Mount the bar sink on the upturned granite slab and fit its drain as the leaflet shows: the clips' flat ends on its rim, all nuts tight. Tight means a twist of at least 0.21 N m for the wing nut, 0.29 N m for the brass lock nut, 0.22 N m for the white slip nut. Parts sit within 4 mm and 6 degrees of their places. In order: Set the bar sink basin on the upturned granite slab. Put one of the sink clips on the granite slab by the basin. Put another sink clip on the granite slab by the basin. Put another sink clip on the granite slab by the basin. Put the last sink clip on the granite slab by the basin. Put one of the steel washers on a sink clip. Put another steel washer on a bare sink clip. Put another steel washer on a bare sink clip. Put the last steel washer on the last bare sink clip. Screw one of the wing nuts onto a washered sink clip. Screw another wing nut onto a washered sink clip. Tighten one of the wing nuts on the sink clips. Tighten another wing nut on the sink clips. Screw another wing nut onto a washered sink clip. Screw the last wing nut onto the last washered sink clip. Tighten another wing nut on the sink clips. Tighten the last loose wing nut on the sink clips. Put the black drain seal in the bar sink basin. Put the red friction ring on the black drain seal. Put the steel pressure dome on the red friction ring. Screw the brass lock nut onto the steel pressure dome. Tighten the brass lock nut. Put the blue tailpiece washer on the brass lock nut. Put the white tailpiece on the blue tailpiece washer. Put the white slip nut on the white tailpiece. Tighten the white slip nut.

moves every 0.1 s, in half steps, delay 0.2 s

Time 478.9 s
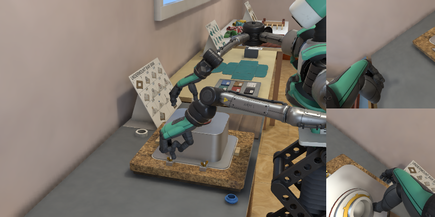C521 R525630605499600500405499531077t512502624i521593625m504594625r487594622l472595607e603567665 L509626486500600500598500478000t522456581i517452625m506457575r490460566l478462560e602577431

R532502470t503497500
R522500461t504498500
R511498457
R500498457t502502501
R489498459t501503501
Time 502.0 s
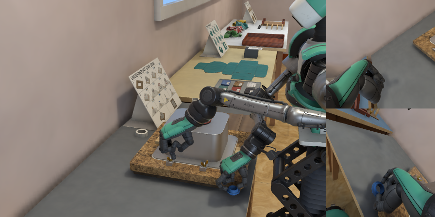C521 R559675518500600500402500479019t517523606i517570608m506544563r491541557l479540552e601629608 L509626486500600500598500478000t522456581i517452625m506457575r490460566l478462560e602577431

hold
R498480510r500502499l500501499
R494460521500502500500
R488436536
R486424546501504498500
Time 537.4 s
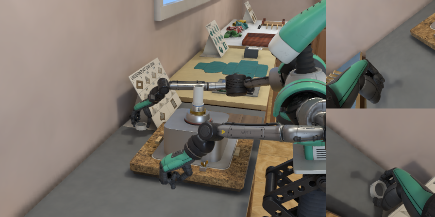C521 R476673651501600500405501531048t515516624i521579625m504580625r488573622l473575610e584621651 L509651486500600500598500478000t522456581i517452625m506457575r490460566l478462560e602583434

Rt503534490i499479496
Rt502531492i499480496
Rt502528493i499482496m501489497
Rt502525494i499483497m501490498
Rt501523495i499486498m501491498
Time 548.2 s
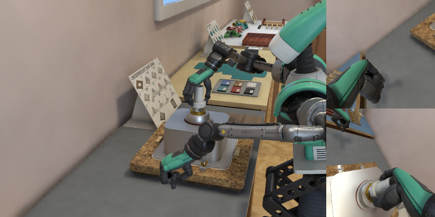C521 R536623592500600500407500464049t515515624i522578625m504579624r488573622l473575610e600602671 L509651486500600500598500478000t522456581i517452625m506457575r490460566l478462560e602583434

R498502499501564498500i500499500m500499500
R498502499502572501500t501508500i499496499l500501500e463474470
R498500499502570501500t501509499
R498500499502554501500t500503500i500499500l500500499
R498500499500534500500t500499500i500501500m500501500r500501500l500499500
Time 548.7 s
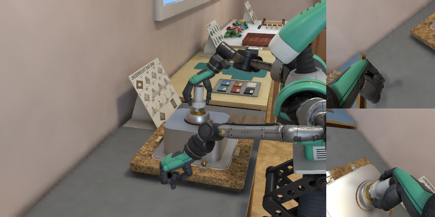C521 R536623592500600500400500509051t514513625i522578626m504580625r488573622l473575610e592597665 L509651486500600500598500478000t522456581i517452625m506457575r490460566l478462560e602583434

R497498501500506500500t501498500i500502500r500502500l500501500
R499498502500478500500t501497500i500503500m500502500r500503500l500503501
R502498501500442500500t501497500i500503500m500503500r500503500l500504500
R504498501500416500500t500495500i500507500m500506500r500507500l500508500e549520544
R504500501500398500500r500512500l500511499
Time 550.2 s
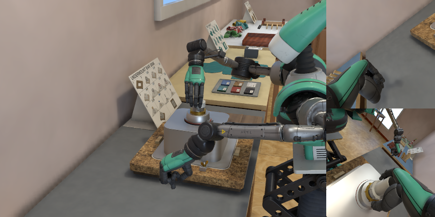C521 R536623593500600500509500400066t515506624i521587626m504587625r488588622l472590609e589608661 L509651486500600500598500478000t522456581i517452625m506457575r490460566l478462560e602583434

R500498500500454500500t500505500i500496500m500495500l500496500e476476473
R502498501502490501500t500505500i500496500m500495500r500495500l500496500e497474501
R502500501503522499500t500504500i500501500m500496500r500495500l500495500
R502500501503558499500t500504500
R500500500500584500500t500509499i500495499r500496500l500496500
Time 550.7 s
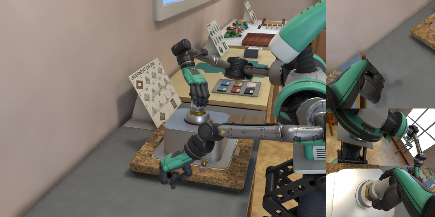C521 R536623593500600500548500412055t515512624i521583626m504581625r488582622l473583609e585605657 L509651486500600500598500478000t522456581i517452625m506457575r490460566l478462560e602583434

R503500499500602500500t502526495i500485498m500493498
R503500499500608500500t504541488i500477496m500488497
R501500496499610502500t503537489i500480497
R500500496499612502500t503532491i499481497m500486497r500497500l500498500
R498500495500612500500t502524494i499485498m500490498r500496500l500497500
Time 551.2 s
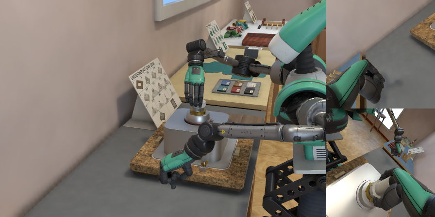C521 R536623593501600501473501404048t515517624i521580625m504580625r488577622l473579609e598605670 L509651486500600500598500478000t522456581i517452625m506457575r490460566l478462560e602583434

R496500494500612500500t501516497i499489499m500492499l500497500
R496500494500612500500t501512498i500492499m500494499
R497502497500610500500t501510499i500496500m500495500e467460474
R497500497500604500500t502508500i500498500m500496500e458454466
R496500499502594501500t502505500i500499500m500497500
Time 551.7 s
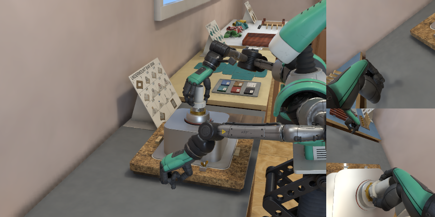C521 R536623593501600500406501467050t514514624i521579625m504579625r488573622l472575609e599597671 L509651486500600500598500478000t522456581i517452625m506457575r490460566l478462560e602583434

R496500499502572501500t501502500i500499500m500499500e456468459
R496502499503548499500t500501500i500500499m500501500r500501500l500501500
R498502499503512499500t500500499i500501500m500502500r500502500l500502500
R500500500501480498500t501499499i500503500m500502499r500503500l500503500
R503500503501442498500t501499500i500504501m500503500r500503500l500503500
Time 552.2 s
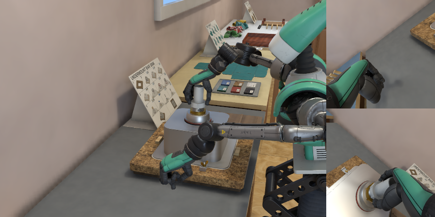C521 R535623592500600500404500528053t513512624i521579625m504580626r488574622l472576609e591591663 L509651486500600500598500478000t522456581i517452625m506457575r490460566l478462560e602583434

R503500503501416498500t500495500i500506500m500506500r500507500l500507500e549524544
R503500503500398500500t500493500i500506500m500506500r500512500l501509500
R504498501498392499500t501495500i500504500
R504498501498388499500t501499500
R501498503497388501500l500502500
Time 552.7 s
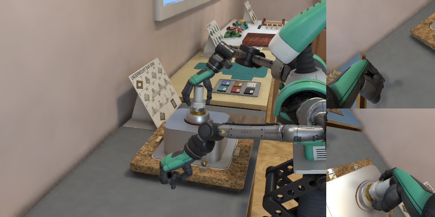C521 R536623592500600501405501468066t514506624i521586625m504587625r488585622l473586609e601597672 L509651486500600500598500478000t522456581i517452625m506457575r490460566l478462560e602583434

R501498503496388500500l499502500e485526490
R501500503498388499500l499502500
R499498502498388499500
R499500502498388499500
R499500502498394499500
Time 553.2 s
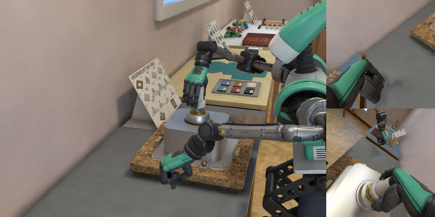C521 R536623593500600501471501404067t515506624i521587626m504588625r488588622l472589609e596604668 L509651486500600500598500478000t522456581i517452625m506457575r490460566l478462560e602583434

R500500500500406500500t500505501i500498500m500497500r500498500l500499500e441494442
R500498500501428498500t500507501i500495500m500495500r500496500l500497500
R502498501501454498500t500506500m500495500r500496500l500498500
R502498501501490498500t500504500i500495500m500495500r500495500l499501499
R502500501500522500500t500503500i500499500m500495500r500495500l499503498
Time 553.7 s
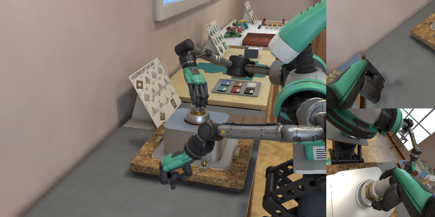C521 R536623593500600500547500412058t515511625i521584626m504584625r488585622l473584611e584604656 L509651486500600500598500478000t522456581i517452625m506457574r490460566l478462560e602583434

R502500501502558501500t500510499i500494500m500498500r500494500l499499498
R502500501502584501500t502528494i500486498m500494498l499498498e551500555
R503498499500602500500t505542486i499477495m500489497
R501498496500610500500t504536490i499480497m500490498
R502498494500612500500t504531492m500488498r500497500l500497500
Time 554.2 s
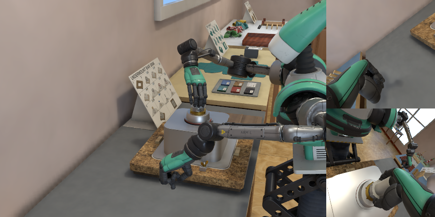C521 R536623594500600501510501401049t514517624i521581625m504581625r488578622l473580609e593604666 L509651486500600500598500478000t522456581i517452625m506457575r490460566l478462560e602583434

R500498494500612500500t503523495i500485498m500491499r500496500l500496500e549470535
R499500493500612500500t503516497i500489499m500494500
R498500495500612500500t502512498i500492499m500496500
R498500495502610501500t502509499i499494500m500497500
R498500495502610501500t502508500i499496500
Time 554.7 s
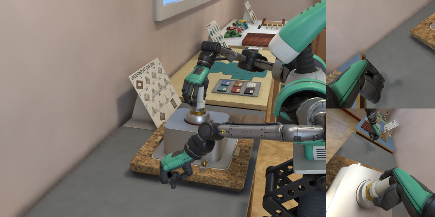C521 R536623593501600500424501435049t514515624i521580625m504579625r488574622l472576609e603598673 L509650486500600500598500478000t522456581i517452625m506457575r490460566l478462560e602583434

R497500497502604501500t502506500i500497500m500498500e453460462
R497500497502594501500t502505500i500498500m500499500
R496500499502572501500t501502500i500499500
R496500499503546499500t501500500i500501500m500501500r500501500l500501500
R498500499503512499500t501500500i500502500m500502500r500502500l500502500
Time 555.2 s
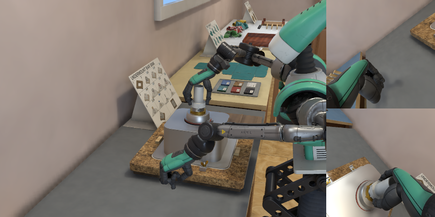C521 R536623592500600499401500516051t514513625i521580626m504579625r488574622l472576609e593590665 L509651486500600500598500478000t522456581i517452625m506457575r490460566l478462560e602583434

R500500500503480499500t501499500i500503500m500503500r500503500l500503500
R502500501501444498500t501499500i500503500m500503500r500503500l500503500
R502500501500416500500t501495500i500506500m500505500r500507500l500507500e549524544
R503500503498398499500t501494500m500505500r500512500l500511500
R503498503498390499500t501496500m500504500r500510500
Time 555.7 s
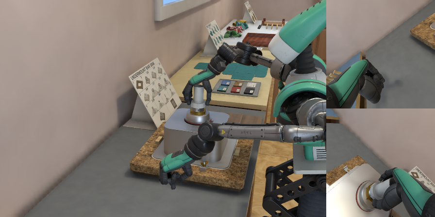C521 R535623592501600500400501504057t514511625i521583626m504582625r488577622l472580609e597593669 L509651486500600500598500478000t522456581i517452625m506457575r490460566l478462560e602583434

R503498503498388499500
R502498501497394501500
R500498500497430501500e498518499
R500498500497470501500
hold
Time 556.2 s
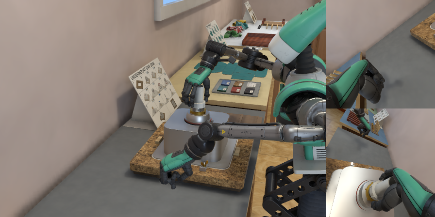C521 R536623593501600501435501424066t515506625i521587626m504587625r488588622l472590609e602600673 L509651486500600500598500478000t522456581i517452625m506457575r490460566l478462560e602583434

hold
hold
R499500502500458500500
R501500503500416500500
R499500502500390500500
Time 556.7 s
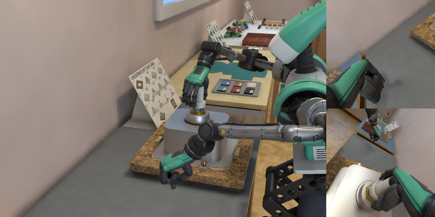C521 R536623593500600500440500420066t515506625i521587626m504587625r488588622l472590609e601601672 L509651486500600500598500478000t522456581i517452625m506457575r490460566l478462560e602583434

R499500502500390500500e437510449
R499500502500394500500
R499498502500406500500t500502500i500498500m500497500r500498500l500498500
R500498500500428500500t500508500i500496500m500495500r500493500l500496500
R500498500501454498500t500509500m500495500r500495500l500496500
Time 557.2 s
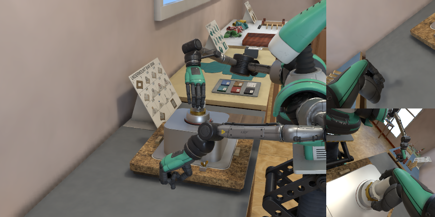C521 R536623594500600500526500403066t515506625i521587626m504587625r488588622l472590609e587604660 L509651486500600500598500478000t522456581i517452625m506457575r490460566l478462560e602583434

R500500500501490498500t500504500i500496500m500495500r500495500l500495500
R502500501501522498500t500503500i501500500m500496500r500496500l500495500e513496516
R502500501502558501500t500510499i500495500r500496500l500496500
R503500499502584501500t502528494i500486498m500494498
R503500499500602500500t504542486i499477496m500488497
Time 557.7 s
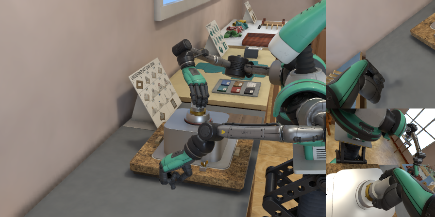C521 R536623593501600500541500409054t515513625i521583626m504581626r488580622l472582609e587604660 L509651486500600500598500478000t522456581i517452625m506457575r490460566l478462560e602583434

R501500496500610500500t505537489i499481497m500489497e567488557
R502498494500612500500t504532491m500488498r500497500l500497500
R500498494499612502500t503523495i499486498m501490499r500495500l500495500
R499500493499612502500t502516497i500490499m501493499
R499500493500612500500t502512498i500493499m501494499
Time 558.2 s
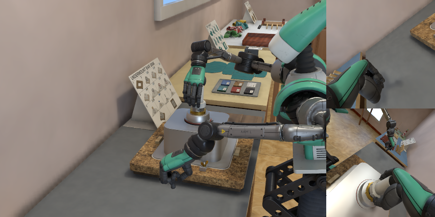C521 R536623593501600501455501411048t515517624i521581625m503580625r488577622l472579609e601601672 L509650486500600500598500478000t522456581i517452625m506457575r490460566l478462560e602583434

R498500495502612501500t502509499i500495500m500496499e489458491
R496500494502610501500t502507500i499497500
R496500494502604501500t502506500i499498500m500497500
R497500497502594501500t502505500i500499500m500498500
R497500497502572501500t501502500i501500500m500499500
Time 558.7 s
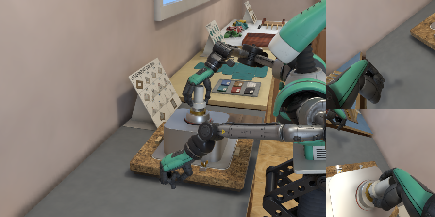C521 R536623593501600500401500485051t514513625i521579625m504579625r488574622l472576609e598592669 L509651486500600500598500478000t522456581i517452625m506457575r490460566l478462560e602583434

R496500499502546501500t500501500i501501500m500501500r500501500l500501500e470478468
R498500499503512499500t501500500i500502500m500502500r500502500l500502500
R500500500501480498500t501499500i500503500m500502500r500503500l500503500
R502498501500444500500t501499500i500503500m500503500r500503500l500503500
R504498501500416500500t501494500i500506500m500506500r500507500l500507500
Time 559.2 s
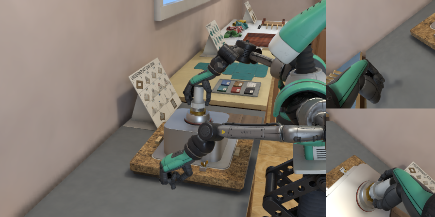C521 R535623592500600500403500525054t513512625i522581625m504581625r488575622l472577609e593589665 L509651486500600500598500478000t522456581i517452625m506457575r490460566l478462560e602583434

R503498503500398500500t501493500r500512500l500511500
R503500503498390499500t501495500e543534532
R501500503497388501500t500499500r500505499
R501498503497388501500t500501500
R501498503497388501500
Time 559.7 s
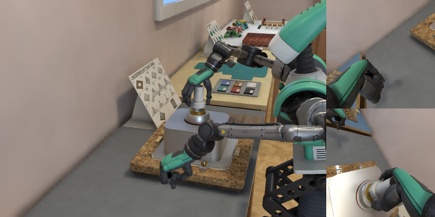C521 R536623592501600501413501451067t515505625i522587625m504587625r488588622l472590609e603597673 L509650486500600500598500478000t522456581i517452625m506457575r490460566l478462560e602583434

R501498503498388499500
R499500502498388499500e447520461
R499498502498388499500
R499498502498394499500
R500498500500406500500t500502500i499497500m500497500r500497500l501498500
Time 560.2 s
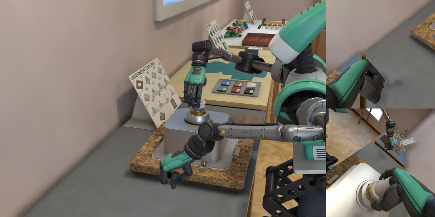C521 R536623593500600500490500400066t515506625i522587625m504587625r488588621l472590609e593603666 L509651486500600500598500478000t522456581i517452625m506457575r490460566l478462560e602583434

R500500500500430500500t500507500i499495500m500495500r500495500l501496500e457494452
R502500501500454500500t500509500i500495500m500495500r500495500l500496500
R502500501501488498500t500503500i500495500m500495500r500495500l500496500
R502500501503522499500t500503500i501500500m500496500r500495500l500496500
R500500500503558499500t501510499i500494500r500495500l500495500
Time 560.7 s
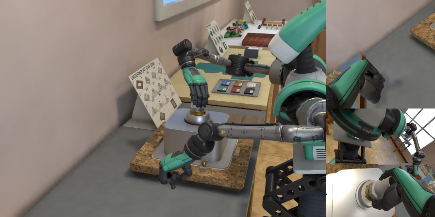C521 R536623593500600499551499414054t515513625i521583625m504582625r488583621l473585609e584603657 L509651486500600500598500478000t522456581i517452625m506457575r490460566l478462560e602583434

R502500501502584501500t502529494i500485498m501494498e553498556
R503500499500602500500t505543486i499477496m501489497
R503498497500610500500t504536489i499481496m500490497
R502498494500612500500t504530492i499481497m500489498r500497500l500497500
R500500494499612502500t503521496i499486498m500492499r500496500l500496500e550470535
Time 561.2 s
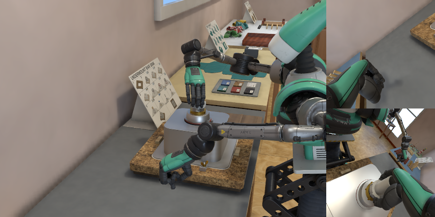C521 R536623594501600501491501400048t514517624i521580625m504580625r488577621l473580609e596602668 L509651486500600500598500478000t522456581i517452625m506457575r490460566l478462560e602583434

R500500494499612502500t503514498i499489499m500494500
R499500493500612500500t503511499i500492500m500495500l500498500
R498500495500612500500t503508499i500494499m500496499
R498500495502610501500t503507499i500496499m500497499
R498500495502604501500t503506500i500498500m500498500
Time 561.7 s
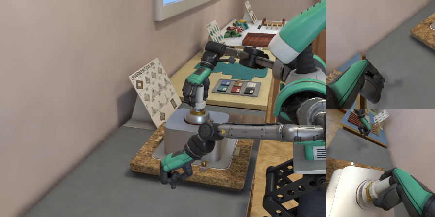C521 R536623593501600500413501450050t514514625i521579626m504578625r488574621l472575609e603595673 L509651486500600500598500478000t522456581i517452625m506457575r490460566l478462560e602583434

R498500495502594501500t502504500i500499500m500499500e448460453
R497500497502572501500t501502500
R497500497502546501500t501500500i500501500m500501500r500501500l500501500
R499500497502512501500t501499500r500502500l500502500
R500500500502480501500t501499500i500502500m500502500r500503500l500503500
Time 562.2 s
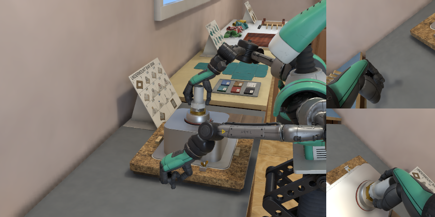C521 R535623593500600499403500524052t513512624i521579625m503579625r488574621l472575609e593587664 L509651486500600500598500478000t522456581i517452625m506457575r490460566l478462560e602583434

R502500501500444500500t500498500i500503500m500503500r500503500l500503500
R504500501501416498500t500495500i500506500m500506500r500507500l500507500
R504498501500398500500t500494500i500506500m500506500r500511500l500511500e552532542
R503498503498390499500t501496500m501505500
R501498503497388501500t501499500l500505499
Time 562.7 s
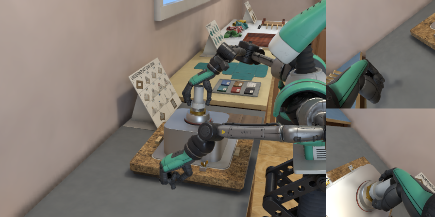C521 R536623592501600501401501487061t514508624i521584625m503584625r488580621l472582610e600592671 L509651486500600500598500478000t522456581i517452625m506457575r490460566l478462560e602583434

R501500503497388501500
R499498502497388501500
R499498502498388499500
R501500503498388499500e447518461
R501500503498388499500
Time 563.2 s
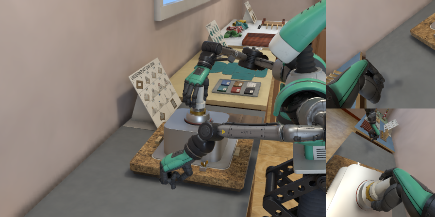C521 R536623593500600501454501411066t515506624i521587625m504588625r488587621l473586610e599601671 L509651486500600500598500478000t522456581i517452625m506457575r490460566l478462560e602583434

R499498502498396499500
R500498500498406499500t500503500i500497500m500497500r500497500l500502499
R500500500500428500500t500505500i500495500m500495500r500495500l500500499e453496451
R500500500503454499500t500505500i500495500m500495500r500495500l499500499
R501498503503490499500t500505500i500495500m500495500r500495500l499501499
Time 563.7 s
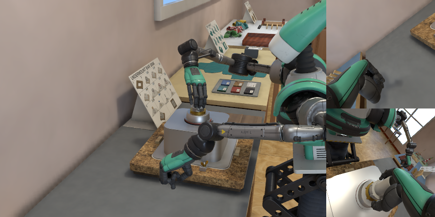C521 R536623593500600499539499408064t515507624i521585625m504586625r488586621l473585610e586603658 L509651486500600500598500478000t522456581i517452625m506457575r490460566l478462560e602583434

R502498501501522498500t500504500i500499500m500495500r500496500l499503498
R502500501500558500500t500504500i500501500l499503498
R502500501502584501500t501511499i500494500m500498499r500497500l499498498e553496556
R503500499502602501500t502528494i499484498m500494498l499496498
R501498496500608500500t504542487i499476496m500488497
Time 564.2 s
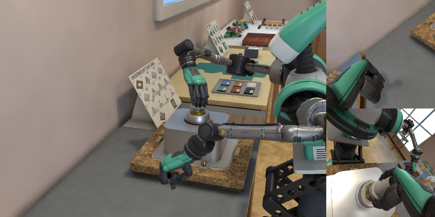C521 R536623593500600500527500404053t515513624i521583625m504580626r488579621l473582611e590603663 L509651486500600500598500478000t522456581i517452625m506457575r490460566l478462560e602583434

R501498496497612501500t503535490i499481497m500489498
R500498496499604502500t503530492m500488498r500496500l500497500e549468533
R500498496499568502500t502522495i500486498m500492499
R500498496500530500500t501515497i500490499m500494499
Rt501511498i500493499m500495499
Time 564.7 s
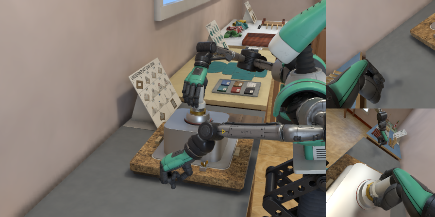C521 R536623593500600501442501419048t515516624i521580625m504579625r488575621l473577609e603598673 L509650486500600500598500478000t522456581i517452625m506457575r490460566l478462560e602583434

Rt502509499i500495500m500496500
R499498497500498500500t502507500i500497500m500497500
Rt502506500i500498500m500498500
R501498498t501505500
R501498498500522500500t501506500
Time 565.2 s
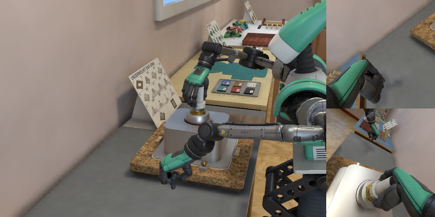C521 R536623593500600500437500422051t515513624i521579625m504579625r488574621l473576609e603597673 L509651486500600500598500478000t522456581i517452625m506457575r490460566l478462560e602583434

R499500497501564498500t502509499
R499500497501598498500t502512499i500496500m500497500
R499500497502610501500t502513499
R497500497502608501500t502511499m500496499
R497500497502602501500t502509499m500497499e449460456
